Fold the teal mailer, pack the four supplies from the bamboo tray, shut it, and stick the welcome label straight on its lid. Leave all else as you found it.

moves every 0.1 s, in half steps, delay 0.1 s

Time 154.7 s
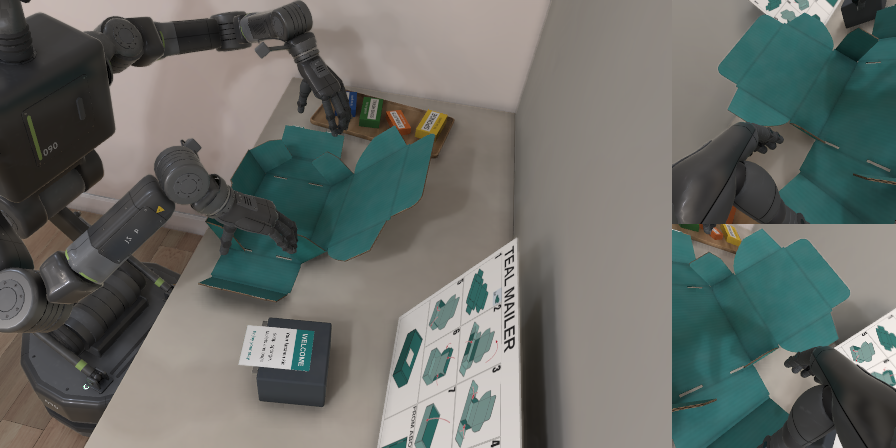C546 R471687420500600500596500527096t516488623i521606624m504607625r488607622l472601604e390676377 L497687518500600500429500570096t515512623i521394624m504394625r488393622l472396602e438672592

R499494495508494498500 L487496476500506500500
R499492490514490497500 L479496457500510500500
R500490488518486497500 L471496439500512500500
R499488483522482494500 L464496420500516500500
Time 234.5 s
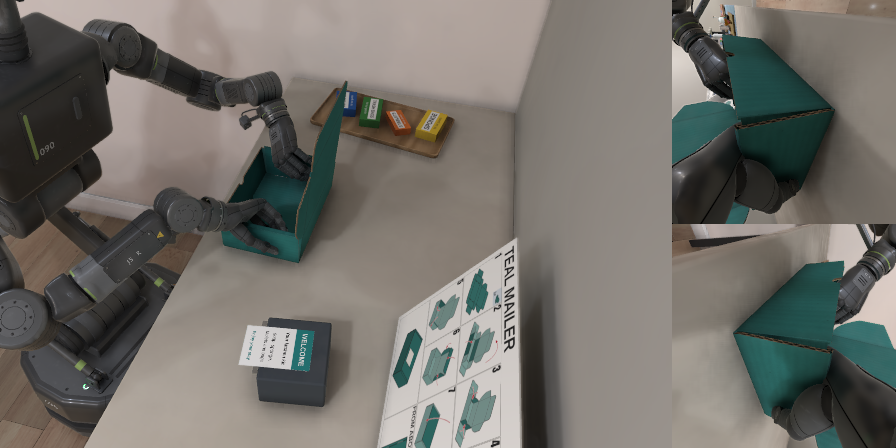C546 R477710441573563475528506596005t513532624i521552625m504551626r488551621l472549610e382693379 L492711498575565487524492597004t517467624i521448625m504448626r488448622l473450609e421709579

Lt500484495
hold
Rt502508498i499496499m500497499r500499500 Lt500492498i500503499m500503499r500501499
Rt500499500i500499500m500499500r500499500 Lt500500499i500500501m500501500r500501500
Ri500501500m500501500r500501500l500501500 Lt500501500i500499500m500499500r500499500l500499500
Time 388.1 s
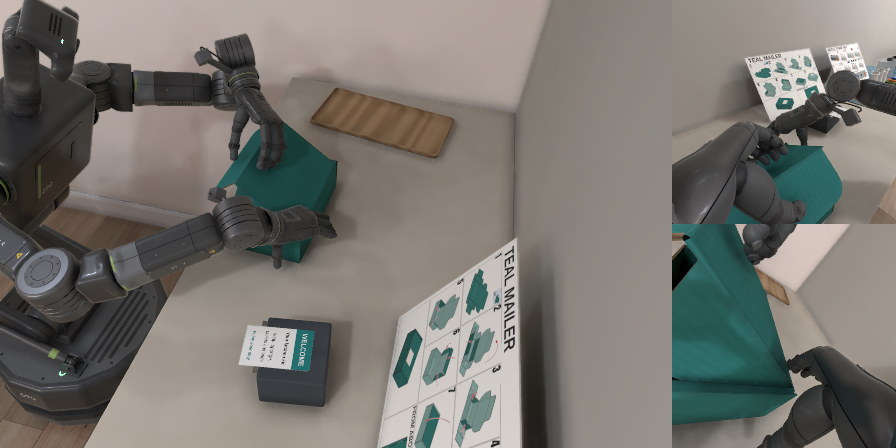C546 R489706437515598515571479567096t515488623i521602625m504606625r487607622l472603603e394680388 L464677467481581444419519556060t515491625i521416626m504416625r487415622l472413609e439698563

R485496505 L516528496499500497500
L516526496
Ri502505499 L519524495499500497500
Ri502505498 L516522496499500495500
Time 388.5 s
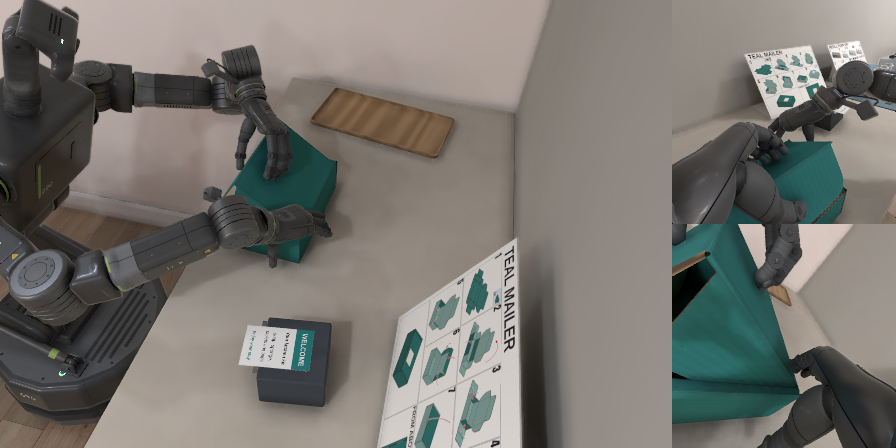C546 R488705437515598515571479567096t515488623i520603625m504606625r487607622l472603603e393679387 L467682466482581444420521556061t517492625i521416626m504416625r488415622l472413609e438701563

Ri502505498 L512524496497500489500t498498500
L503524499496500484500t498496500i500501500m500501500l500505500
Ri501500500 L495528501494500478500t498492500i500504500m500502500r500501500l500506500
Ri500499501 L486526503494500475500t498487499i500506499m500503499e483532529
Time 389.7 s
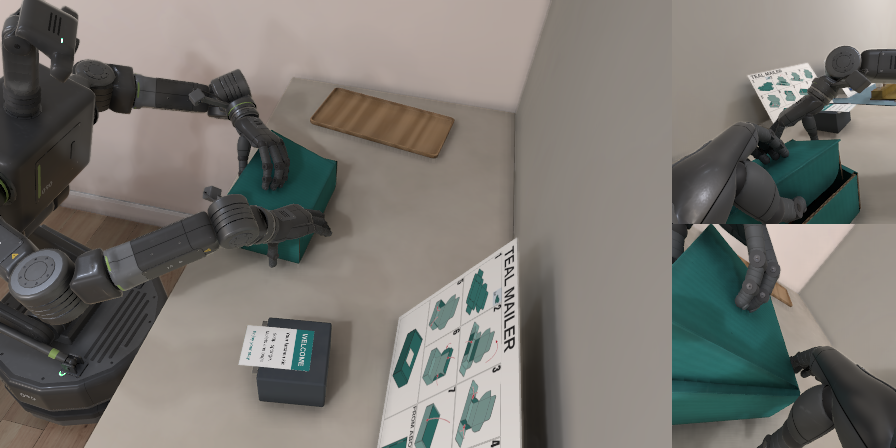C546 R487705438515598515571479568096t515488623i521605624m504606625r487607622l472603603e393679387 L466691466501579438428543554056t517488625i521420625m504414626r487413622l472420609e433711571

hold
Lt498499500i500499500
Lr500501501
hold
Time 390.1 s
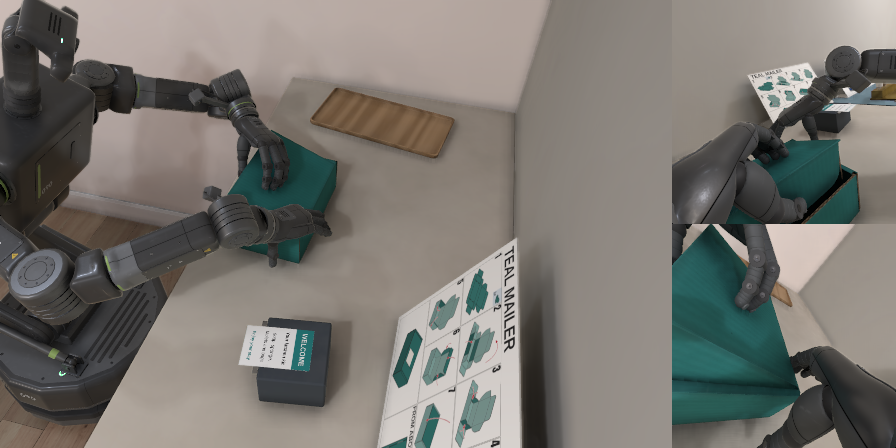C546 R487705438515598515571479568096t515488623i521605624m504606625r487607622l472603603e393679387 L466691466501579438427543554058t517489625i521420625m504414626r488413621l472419609e433711571

Ri501500500 L497502498500500500500
hold
Lr500499500
Ri500500499 L496500500r500500499
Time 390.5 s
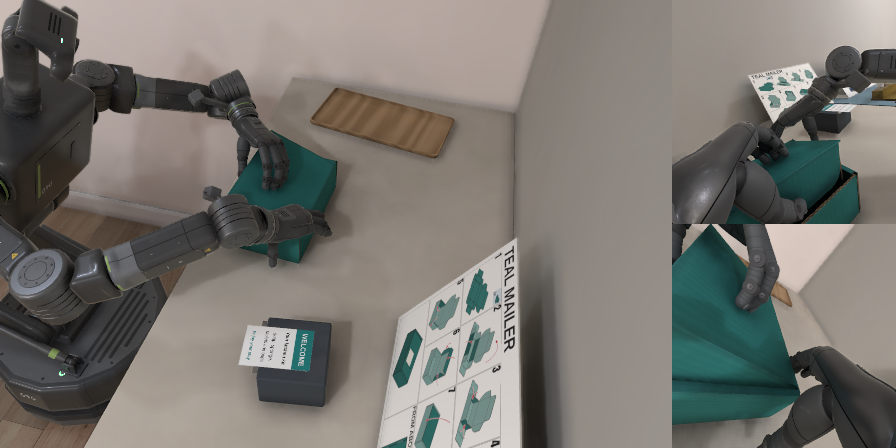C546 R487705438515598515571479568096t515488623i521605624m504606625r487607622l472603603e393679387 L466691466502578438427544553058t517490625i521419625m504414626r487413622l472419609e433711571

Ri500499500 Lt499499500m500503500r500500499
Ri500499500 L492502502501502503500t499500500m500501500r500501500
Ri500501501 L491504504t500501500i500499500m500499500r500499501l500499500
Ri500501500 L487504506501504505500t500502500i500498500m500499500r500498501l500498500
R498496499 L486506508t499502500i500497500m500499500r500498500l500498500
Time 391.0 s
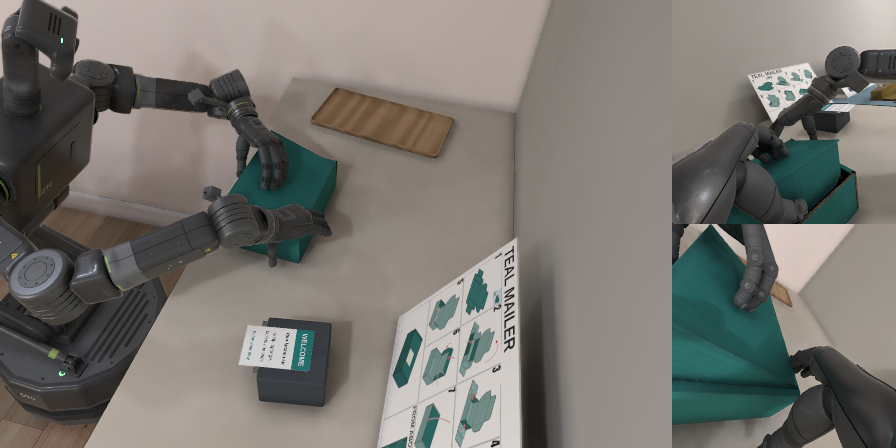C546 R487705438515598515571479568096t515488623i521605624m504606625r487607622l472603603e393679387 L465691467501578438427543554061t518491625i521419625m503411626r487411622l472418609e433711571

R501492498 L486506508502502504500t499503500i500497500m500499500r500499500
R503480490501504498500 L487508506t498508500i500490500m500495499r500494500l500488498
R504458477503510495500 L488508504t498513500i500486500m500490499r501489500l499484495
R492442458506518490500 L488510504t498516499i500478498m501484499r501487499l499482492
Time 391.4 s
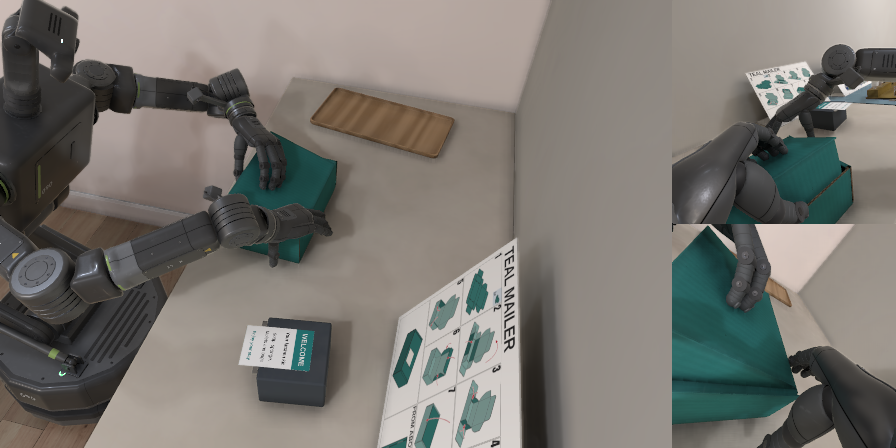C546 R488703437516598515571478567096t515488623i521606624m504606625r487607622l472603603e393678387 L464692468499579439428542555074t517497625i521411625m504405626r487403622l472409608e432712573

R468436444512524484500 L489510503t499513498i500484498m501485498r501489499l500489494
R450438432514528480500 L492510502t500507498i500493498m500489498r500491499l501496498
R441442432515528479500 L489512503i500501500m499500500r499494500l501501501
R450452444513524482500e426494441 L488516504m500504501r499497500
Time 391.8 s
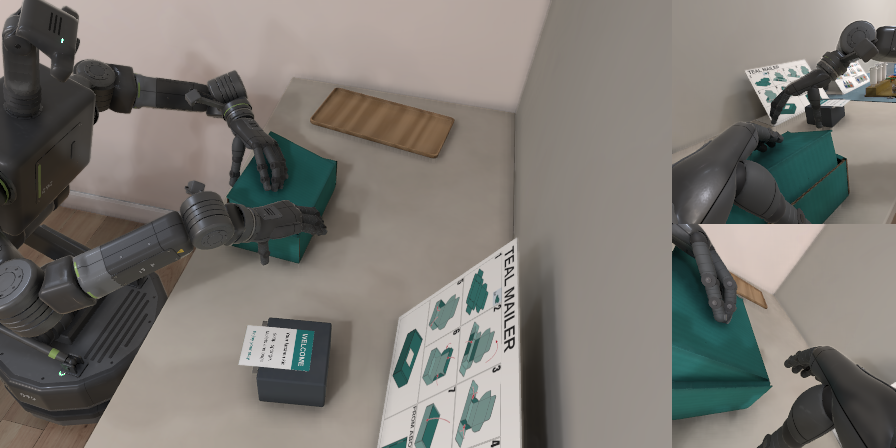C546 R483691426529594518578466552096t515488623i521606624m504606625r487607622l472603603e379677373 L462694469499579439427541555096t515512623i521394624m504388624r488388620l472395602e431713574

R467470466509516489500 L490518505m500506502r499501501l500499500
R483484485505508496500 L491524504m500508502r499504502l500499500
L491526504m500509502r499506502
L491526504m500510502r499508502
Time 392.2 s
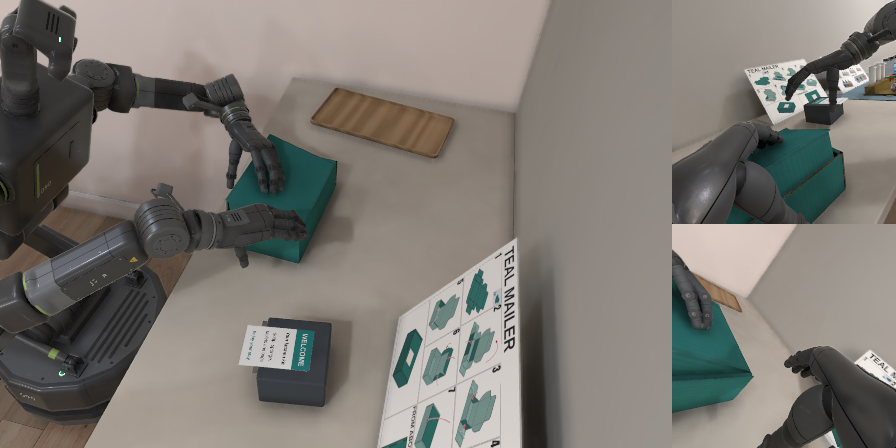C546 R477686419537591520580458542096t515488623i521606624m504606625r487607622l472603603e372676368 L461697469499579438428542555096t515512623i521394624m504388624r488385620l472396602e429715576

L492522505m500509501r499508502
L492520505m500509501r499509502
L495518504m499508501r499509502
L496518502r499510503
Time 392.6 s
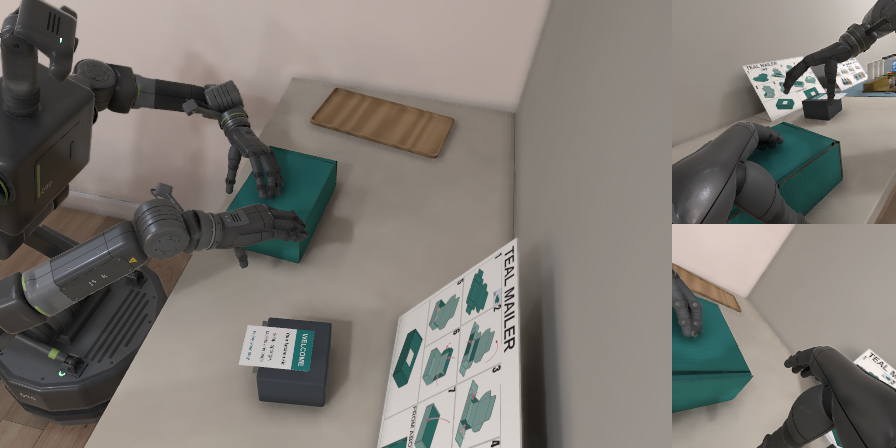C546 R477686419537591520580458542096t515488623i521606624m504606625r487607622l472603603e372676369 L460700470499579438428543555096t515512623i521394624m505392625r488387620l472396602e428717578

Lr499511503
L497514501m499508502r499511504
Lr499511503
Lr499512504
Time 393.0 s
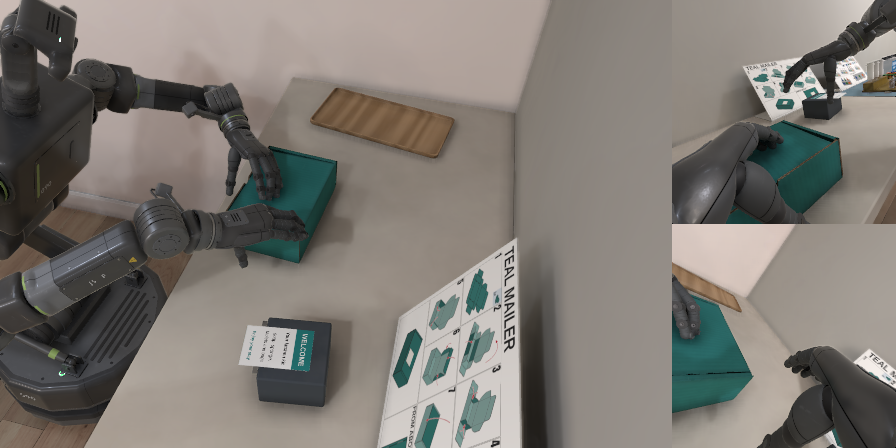C546 R477686419537591520580458542096t515488623i521606624m504606625r487607622l472603603e372676369 L460701470500578438428544555096t515512623i521394624m505394625r488390620l472396602e427718578

Lm498507501r499513503
hold
Lm498506501r499514503
Lr499514504
Lr499514504
Lm498505501r499515504
hold
Lr499516504
hold
Lm497504501r499517504
hold
Lr499518504
hold
Lm498503500r499518503
Lr499519503
hold
Lm498502500
Lr499519504
Lm499501500
hold
Lr499520504
Lm500501500
Lm500501500
Lm500500501
Lm500499500r498521504
hold
hold
Lm501499500r498522504
hold
hold
hold
Lr497523504
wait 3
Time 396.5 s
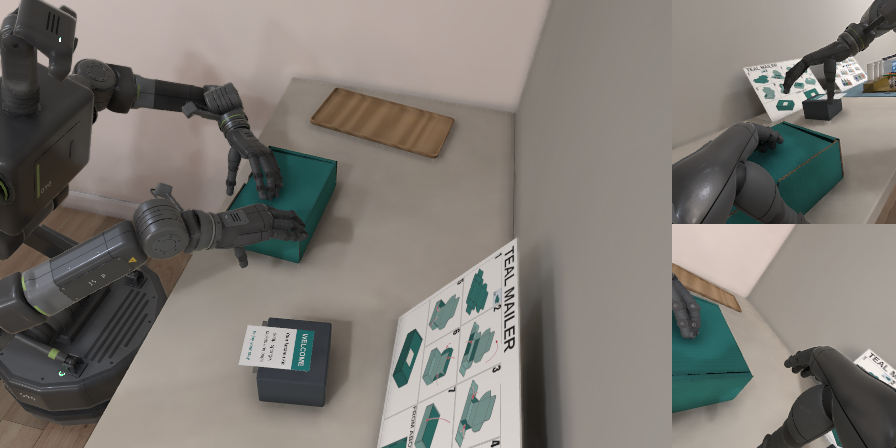C546 R477686419537591520580458542096t515488623i521606624m504606625r487607622l472603603e372676369 L460701470501578438429544555096t515512623i521394624m504393626r487393622l472396602e427718578

hold
Lr498523503
Lr498524503
hold
hold
hold
hold
hold
Lr498524504
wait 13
Lr497524503
hold
hold
hold
hold
hold
hold
Lr498524503
hold
hold
hold
hold
R497498501i500499501l500499501 L496512502
R494498494500502496500t500505501i500489501m500494500r500494500l500495503 L496504502
R489498487501506494500t500511501i500484501m500488500r500488500l500491505 L496492502
R480498474503510488500t499512501m500488500 L499478506505502508500
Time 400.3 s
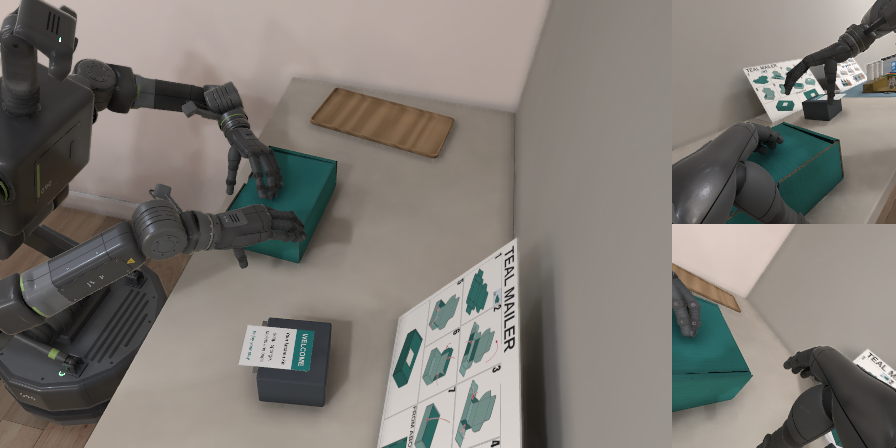C546 R477686418539590520580456541090t516493624i521595625m504601625r487601622l472599605e371676367 L460700470500578438429544555096t515512623i521394624m504393626r487398623l472396602e428717578

R470498464503514483500t499513500i500489500m500488500r500490499l500491504 L504468512509506505500r499518503
R462500451503518479500t499512500i500488500m500488500r500489500l500489502 L514460523512510503500r500512501
R455500443505522475500t500512500i500487500m500488500r500489500l500488501 L521454531515516498500r500504500
R451502438507524474500t500512500i500488500m500488500r500488500l500489500 L529458541519522495500r500483498
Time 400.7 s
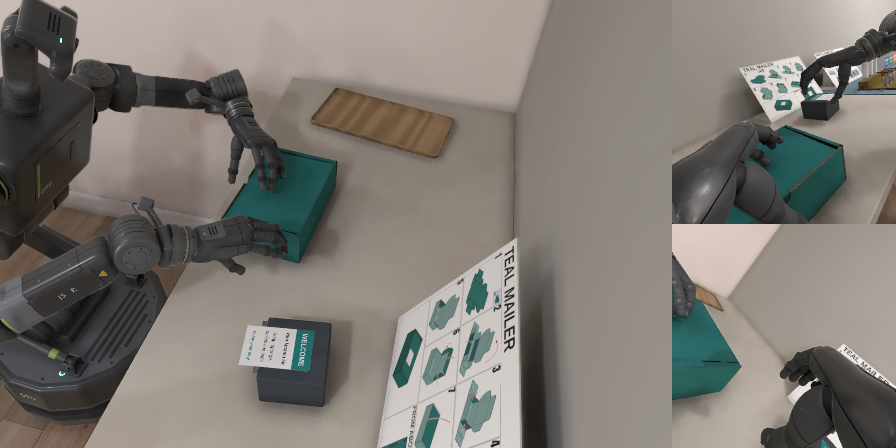C546 R471686409553583517577444530059t515509624i521580625m504585625r487587622l473584610e358680361 L462694474496583444432539562096t515512623i521394624m504393626r486416625l472396602e430710578

R451502438505524473500t500511500i500488500m500488500r500488500l500490500 L533468546522526494500r500479497
R451502438505524473500t500510500i500490500m500488500r500488500l500489500 L537476550522528494500r501481497
R451502438506524471500t500509500i500495500m500488500r500488500l500495500 L536480552523528493500
R451502438508524472500t500509500i500497500m500495500r500495500l500496500 L535480551523528493500
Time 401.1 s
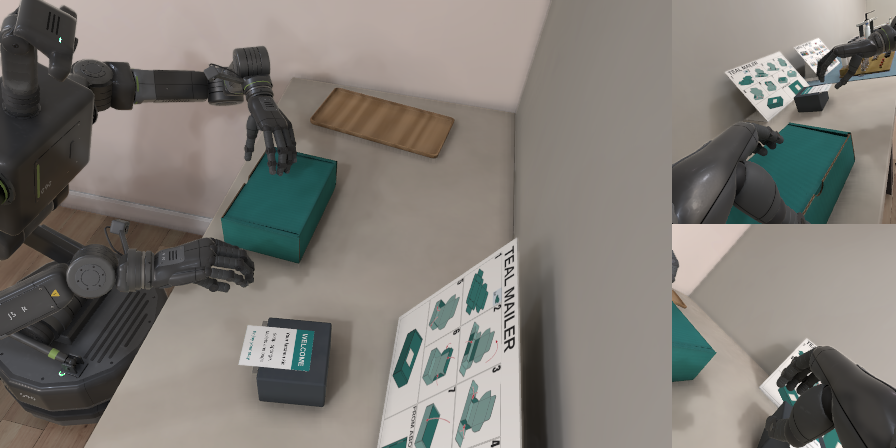C546 R462686396570571510569429516034t515521625i521568625m504571626r487572622l473571609e341686356 L469689484490590458446531579096t515512623i521394624m504393626r487394622l472396602e433702577

R453502439508524472500t500504500m500496500r500495500l500497500 L535480551524528491500
R455502438505524473500t500504500r500497500 L535482551524530491500
R459508440505522473500t501503499i500497499m500497499 L536484552524530491500
R471516448504520477500t500502500i500499500m500499500e455526501 L536482552523530493500
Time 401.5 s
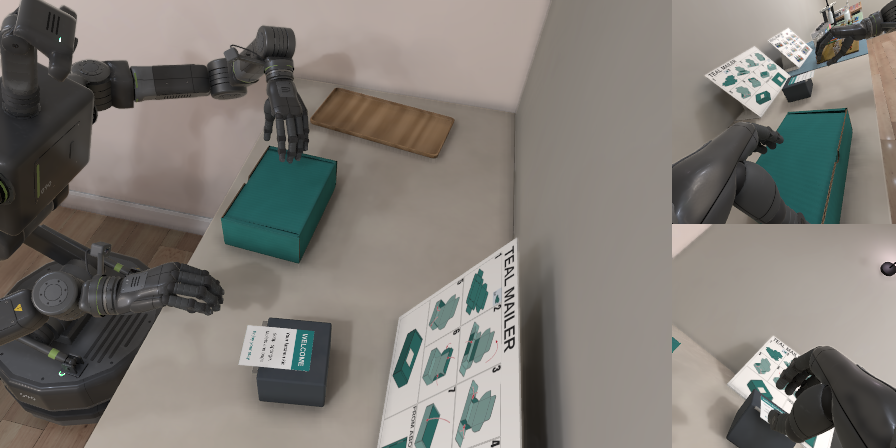C546 R454686384583556500556417503025t515527624i521566625m504567625r487567622l473569609e327693355 L476686494489596475465520591096t515512623i521394624m504393626r487394622l472396602e436694573

R485530459504516481500e477524503 L535482551523528493500
R507542469502512485500 L535482551524528491500
R523548477502508489500 L535482551524528491500
R536548487 L535482551524528491500
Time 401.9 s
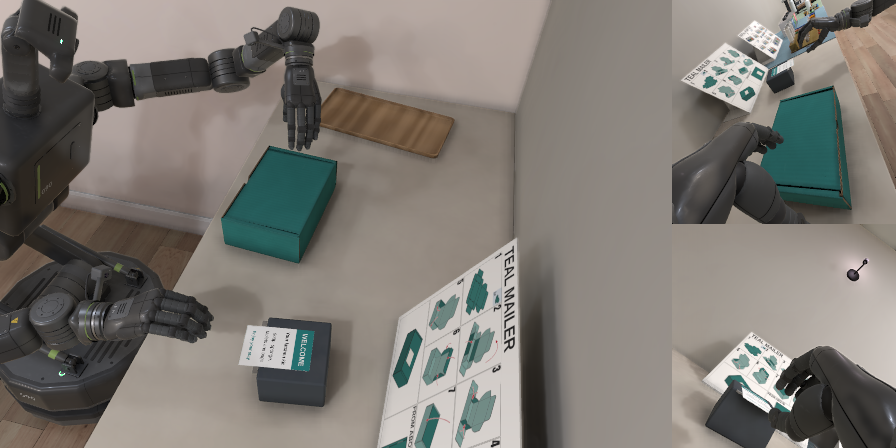C546 R454693377588547494547412497024t515528625i521566625m504566625r488567622l473569609e325699356 L483682504491599492484506598096t515512623i521394624m504393626r487394622l472396602e438684567

R538540495 L534484548523526493500
R531526500 L528484543521524492500
R521512501 L522486537517520494500
R509504501 L514490527512514496500
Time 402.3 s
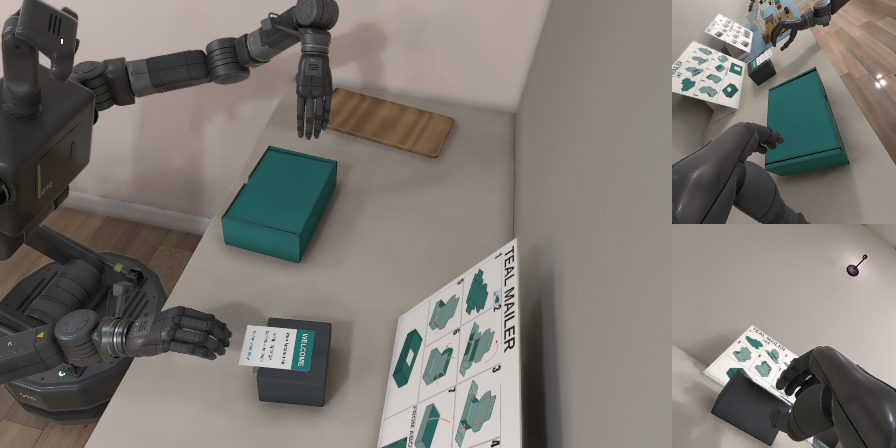C546 R460700376588547493547412496024t515528625i521566625m504566625r488567622l473569609e331705357 L490680513495600507500493600096t515512623i521394624m504393626r487394622l472396602e439674561

L509494520509510496500
hold
R499496502
L499498502
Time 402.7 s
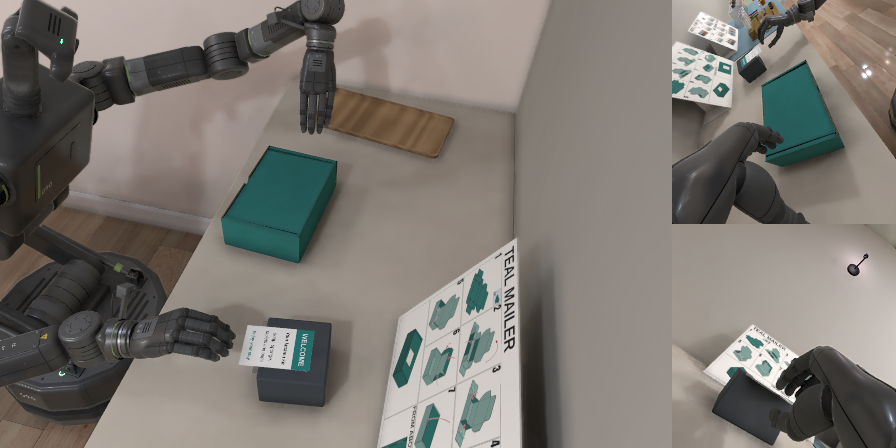C546 R461700376588547493547412496024t515528625i521566625m504566625r488567622l473569609e332706357 L491679516497599512504489599096t515512623i521394624m504393626r487394622l472396602e439671558

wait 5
L498500503
hold
hold
hold
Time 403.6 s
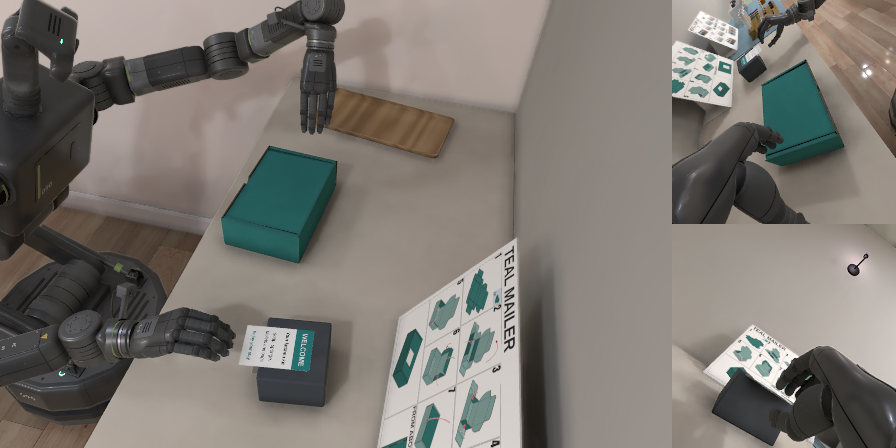C546 R461700376588547493547412496024t515528625i521566625m504566625r488567622l473569609e332705357 L492679516497599512504489599096t515512623i521394624m504393626r487394622l472396602e439671559

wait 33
R503498502
R512496500
R525496501
R533496499
R538498499500502500500
